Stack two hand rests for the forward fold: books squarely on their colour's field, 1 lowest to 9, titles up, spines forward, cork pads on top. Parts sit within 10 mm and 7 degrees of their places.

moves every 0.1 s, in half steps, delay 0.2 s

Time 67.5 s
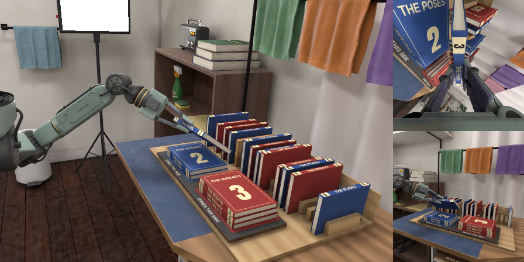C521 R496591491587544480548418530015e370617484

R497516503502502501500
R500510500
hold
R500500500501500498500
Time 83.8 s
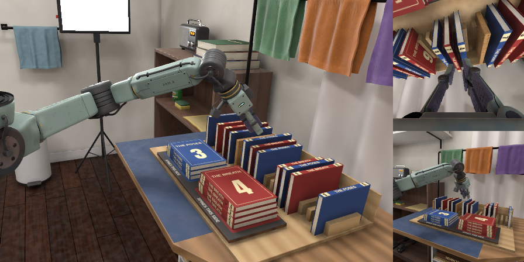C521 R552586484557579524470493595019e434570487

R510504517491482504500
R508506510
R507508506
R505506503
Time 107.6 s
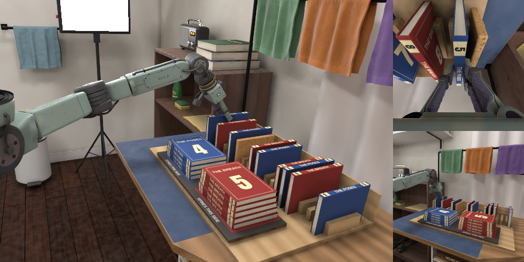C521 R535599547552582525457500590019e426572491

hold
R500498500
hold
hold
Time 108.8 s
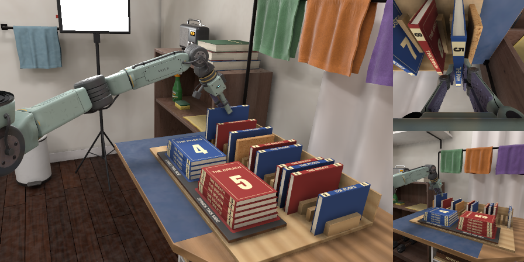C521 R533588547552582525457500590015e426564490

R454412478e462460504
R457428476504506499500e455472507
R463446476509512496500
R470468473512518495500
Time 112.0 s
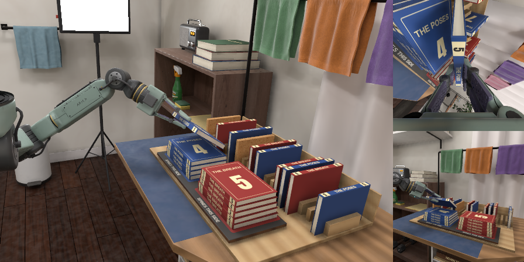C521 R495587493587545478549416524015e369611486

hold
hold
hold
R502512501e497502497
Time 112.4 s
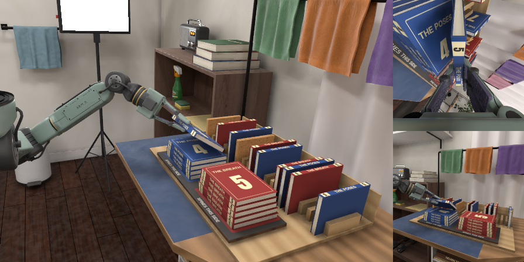C521 R495589493587545478549416524015e369612486

R504526501500502500518e497510495
R504520501
hold
R500500500
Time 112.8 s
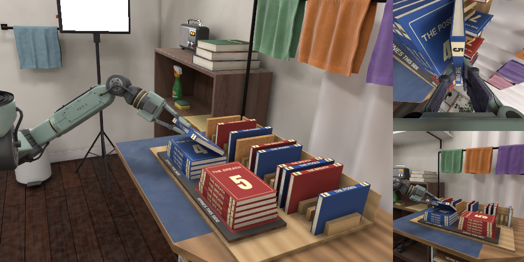C521 R495593493586545478550416524021e369613485

hold
hold
R498502499
R492512498497500505500
R487524494496500509500
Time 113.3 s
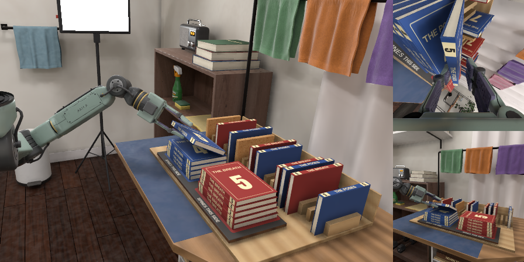C521 R495593493587545478549416524033e369614485

R482534491494500513500
R480536491494500513500
R476528489
R474520487e475512483
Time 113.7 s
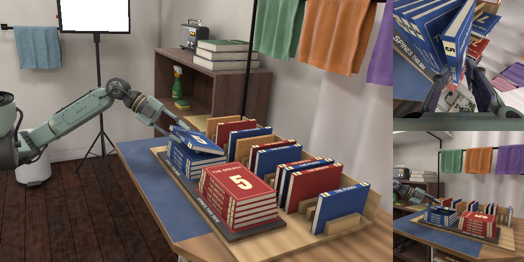C521 R492599492583550476555421526033e367615484

R480512482
R491506481
R512502495
R528494510
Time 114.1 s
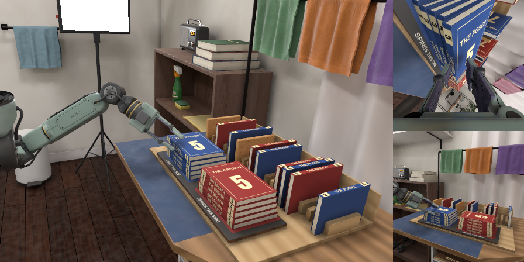C521 R488602488583551476556422527033e363617480

R517488507
R501482496498498501500
R502474486493492502500
R516468479488486505500
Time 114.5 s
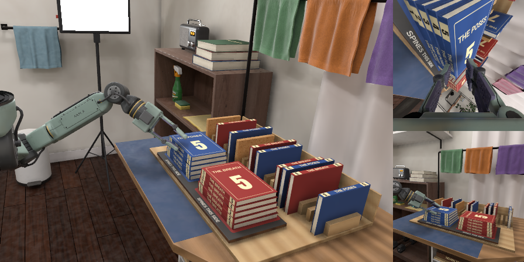C521 R491601489582551476557422527033e366615483

R534466474483478508500e516454527
R545466471481472509486
R556466467479470509500
R565468465479470509500
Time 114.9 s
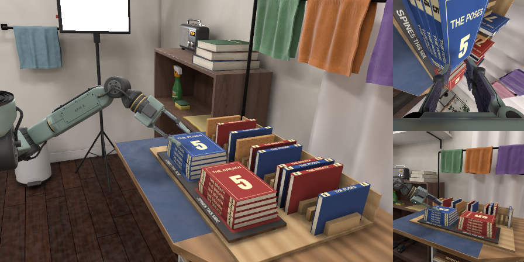C521 R496594484582553481556429542033e369606488

R569472465481468509500
R572474463481466509500
R574478462480466507500
R576480462480466507500e590444513
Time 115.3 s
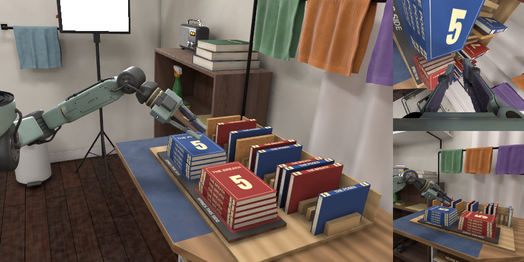C521 R510588477581557492549440564019e384594495

R572486463481466508500e592446506
R575486460481466508500e600448497
R575490460482466506500
R572494461482466506500
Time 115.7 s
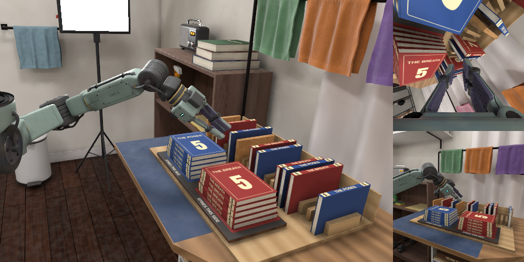C521 R526584468578562503533454582019e405582496

R570498461481466508500
R573502459481466508500
R576504456481466508500e600468458
R576506456480466505500e598472451
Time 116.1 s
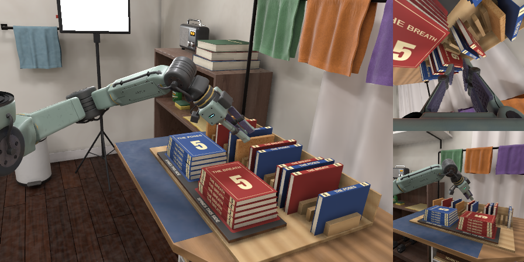C521 R542583460573567513513468594019e427575491

R573508457480466505500e591476445
R574512455480466505500
R571512459482468506500
R566510462482468506500
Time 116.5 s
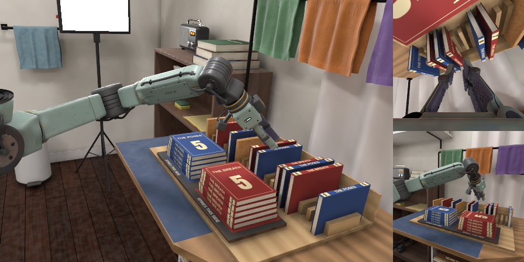C521 R559584450565574520490482598019e448570479

R559512464482466506500
R554512469482468506500
R541510478487476503500
R524508486491484502500
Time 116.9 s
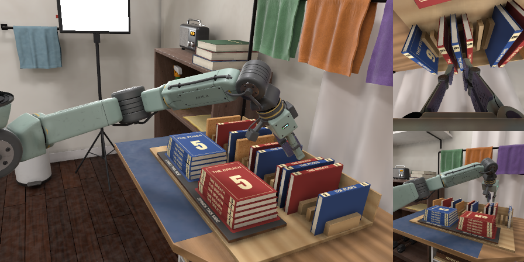C521 R573587442555580524466495594019e464567463

R514508495494490500500
R510510501
hold
hold
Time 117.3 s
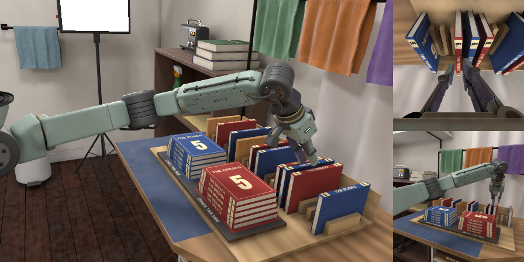C521 R578589439551582525456500590019e468568458

hold
R505510505
R514524510e502502499
R526540513
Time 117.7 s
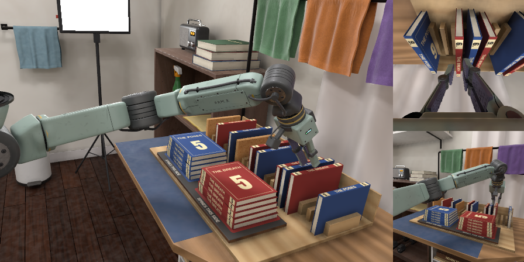C521 R579590440552582525456500590019e468568458

R531546514
R524540511
R515524506
R505510503
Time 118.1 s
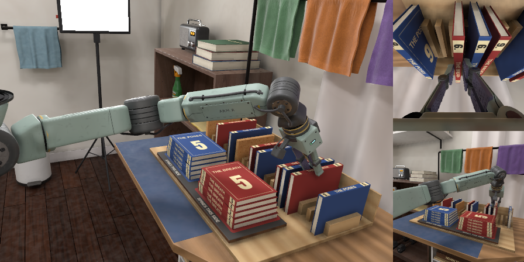C521 R585599443551582525456500590019e470571455

hold
hold
R500498500500500500488
hold
hold
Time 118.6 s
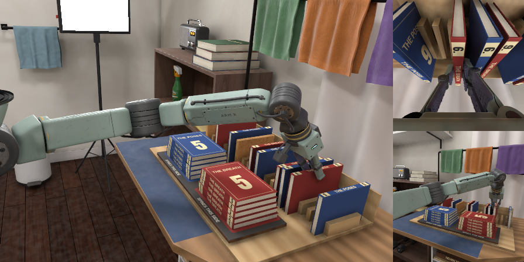C521 R585600443552582525456500590019e470572455

R500500500
hold
hold
R500498500
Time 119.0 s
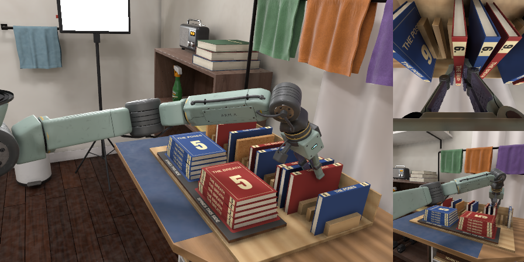C521 R585600443551582525456500590015e470572455

R500488500
R500474500
R495452497
R489434493
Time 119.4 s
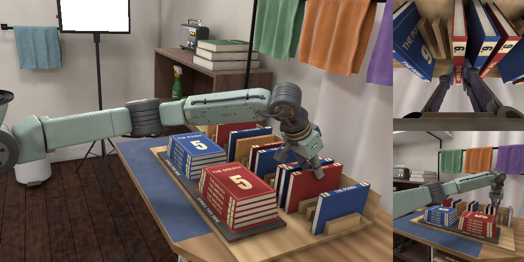C521 R585599443551582525456500590015e471571455

R482418489
R473412487e492452500
R461408482e486448507
R454408479502502499500e483452510
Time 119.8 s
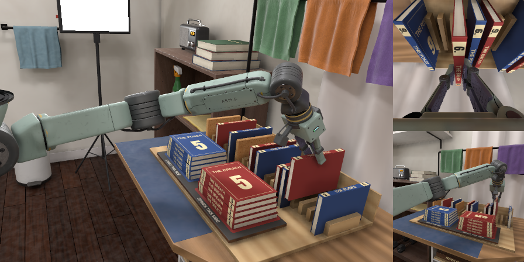C521 R583584442551582525456500590015e470563454

R455424482505506497500e481464516
R456442486509512498500
R459458491514518495500
R462472496516522494500
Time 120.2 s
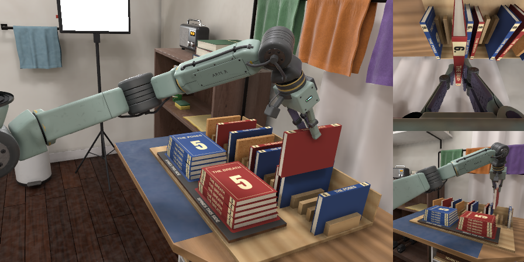C521 R573566437553581525459498591015e466554457

R467486500518524494500
R469494500520528495500
R467500500520530493500
R467504501521530491500e456512548
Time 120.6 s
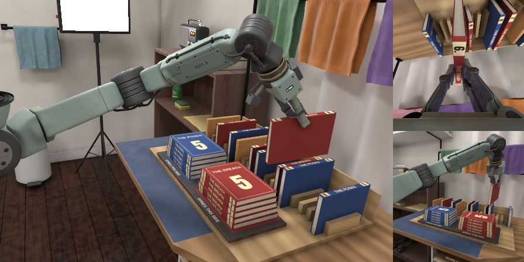C521 R565561436561575526475487596015e459555466

R466512503522530494500
R466516503522532494500
R464516503522532494500
R464516505522530494500
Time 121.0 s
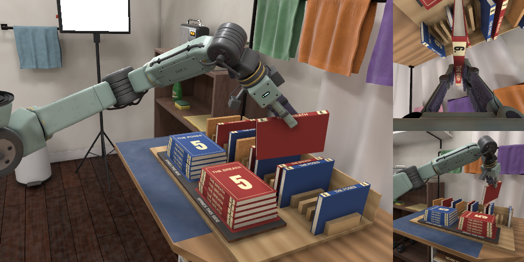C521 R558563437571567522496472596015e449559476

R462518502522532494500
R462522502522532494500e444526539
R462522502520530493500e443522535
R458524501523530492500
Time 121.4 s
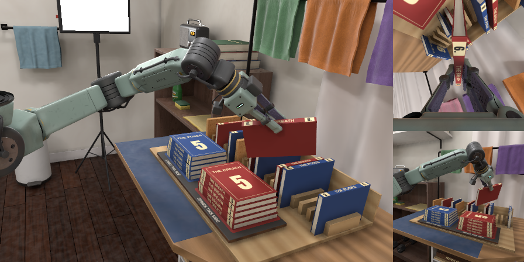C521 R550566437579560515516456588015e438565485

R458524501523530492500
R458524501522532494500
R456526501522532494500
R457526499522530494500
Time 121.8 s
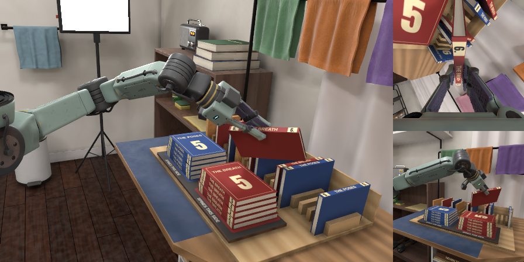C521 R541572438585553506532441574015e424571492

R457526497520530493500
R459526499522532494500e432522515
R461524500523532492500e433518511
R465522499521530491500
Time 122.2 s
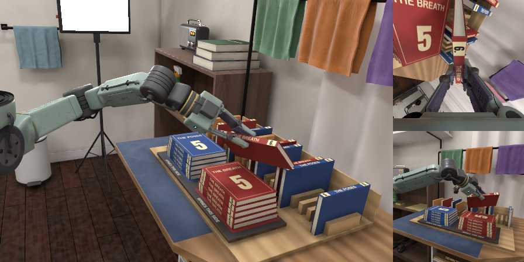C521 R532578437587548494544428554015e410578496

R469522498519526492500
R473518499516522494500
R480512499514518495500
R487508501509512498500
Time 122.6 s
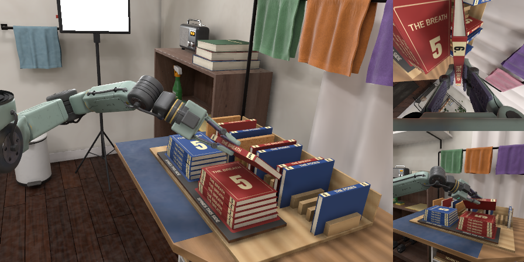C521 R525582437588545482548419532015e398582497

R494512500504506499500
R498514499
R500510500
hold
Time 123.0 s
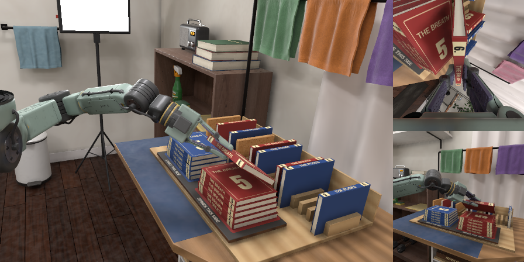C521 R522585437587545478549416524015e396583497

hold
hold
R502512499
R505526497500500500518
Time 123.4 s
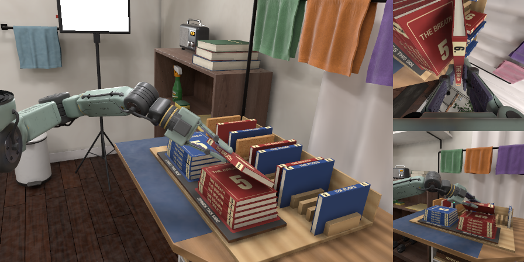C521 R522586437587545478549416524015e395583497

R502520499
hold
hold
hold
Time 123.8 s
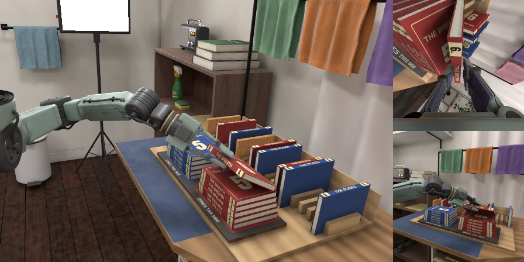C521 R523590437587545478549416524028e396586496

hold
R500502500
R495512497497500503500
R487524494496500509500
R482532491494500513500
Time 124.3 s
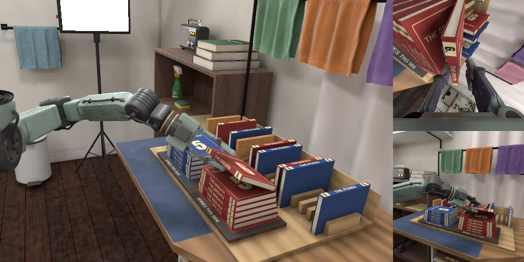C521 R522591436586545478550417525033e396587496

R480532491494500513500
R476528488e483502502
R474520487
R479512484
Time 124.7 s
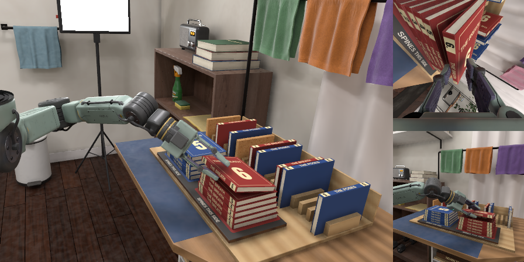C521 R518597434582551476556422527033e393587496

R491508485
R513500497
R527492507
R517488505
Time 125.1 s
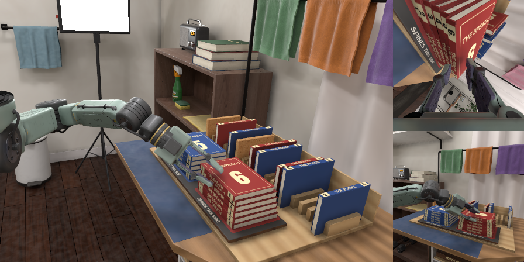C521 R517599432583551476556422528033e393588496

R500484500
R499474498493492502500
R512464501486480507500
R528466505481474508500
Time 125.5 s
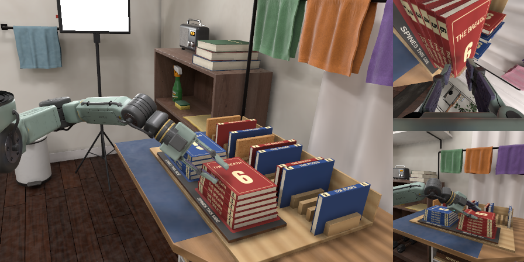C521 R518595433583551477556423530033e396586496

R539470510481470508486
R548474515480466507500e562474494
R550478513480466507500
R548480513481468508500
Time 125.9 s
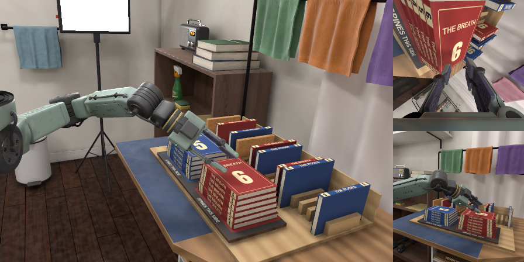C521 R526588435583554488552433553026e407581496

R548482513482470506500
R546484512482470506500
R543486509482470506500
R543486509482470506500
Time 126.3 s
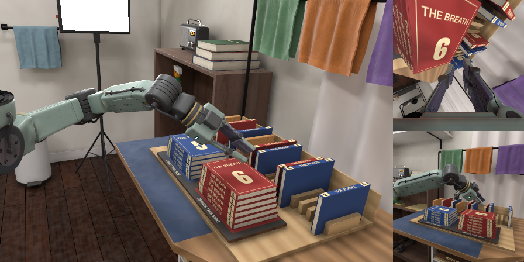C521 R537585437582558499540444573019e421578493

R541488511482470506500e551478478
R539492510484470506500e547476479
R539494508482468506500
R539496508482470506500
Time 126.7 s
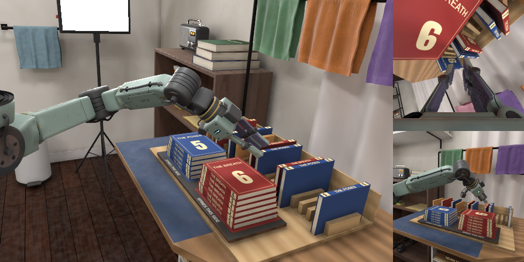C521 R546582440578562509524457587019e432574489

R539498508482470506500
R541502511482470506500
R541504511482470506500
R544506512481468508500
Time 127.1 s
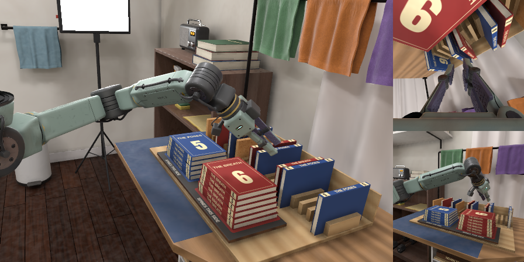C521 R554582442572567517506471595019e443572483

R545510510481468508500e550486461
R545512510480468507500e545488462
R545514510480468505500
R547516510480466505500
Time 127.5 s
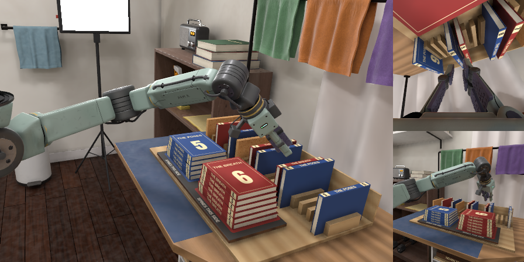C521 R564584444563574522484485597019e453570475

R541518509482468506500
R533512507484472506500
R524508504486478505500
R515508504491488502500
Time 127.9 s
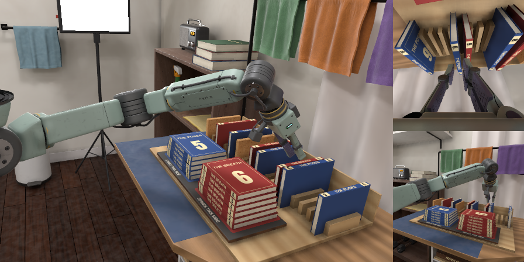C521 R573588446553581525462497592019e463569465

R509510504498496499500
R505508503
hold
R500500500
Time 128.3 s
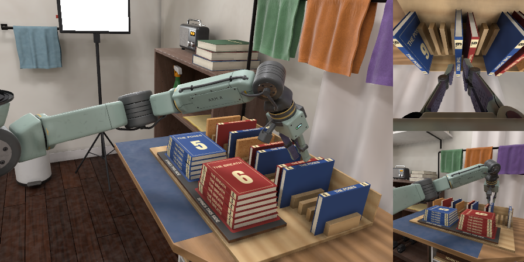C521 R575589447551582525456500590019e465569463

hold
hold
R505510503
R513520506
R524538511
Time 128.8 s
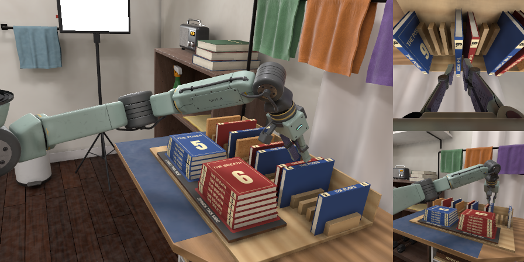C521 R576590447551582525456500590019e465570463

R529546514e507518489
R524538511e506510491
R515522506
hold
